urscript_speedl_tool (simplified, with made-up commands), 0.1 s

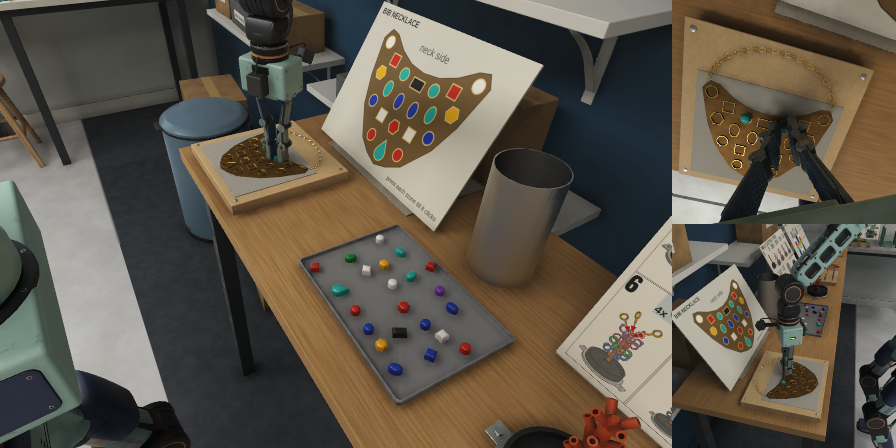R -108 441 769, 0 100 1, 87 1 -50, 13. Base. Camera 489, 1 63 77, 100 -2 0

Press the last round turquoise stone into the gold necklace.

speedl(in_tool([0.000, 0.000, 0.000, 0.00, 0.00, 0.00]), a=5)
rq_move(254)
set_base([0.000, 0.000, 0.00])
